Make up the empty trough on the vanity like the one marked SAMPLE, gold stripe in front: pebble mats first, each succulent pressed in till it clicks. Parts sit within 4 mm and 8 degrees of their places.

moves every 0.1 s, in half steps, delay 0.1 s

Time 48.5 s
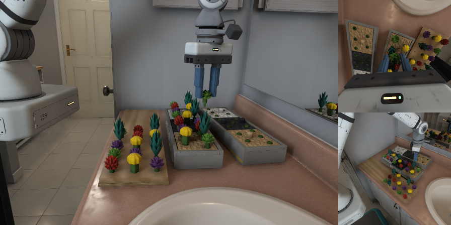C516 R529530395499600500410499456033e451423409

R614500499500522497500
R612500500498524499500
R613506498498524499500
R608524498501522498500
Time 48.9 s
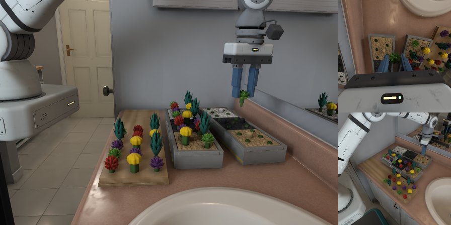C516 R550530396499600500405499470033e463435408

R597544499501518498500
R570562499500514497500
R543570499498508499500
R520562500498504499500
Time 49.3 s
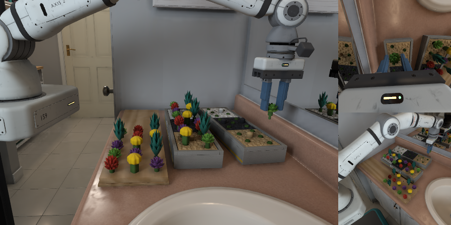C516 R568540396500600500402500482033e477459408

R507550500
R502528501
R500508500501500498500
hold
